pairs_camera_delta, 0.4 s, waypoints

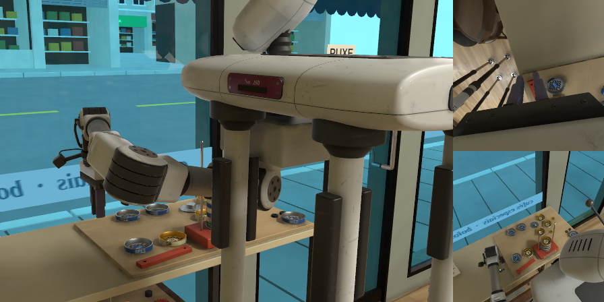R -316 148 1185, -2 98 20, -58 -17 80, 20. Base. Camera 583, 1 -98 -21

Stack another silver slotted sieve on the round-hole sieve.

position x=+31 y=-13 z=+140 | base forward=+0 left=+0 turn_left=+0.0
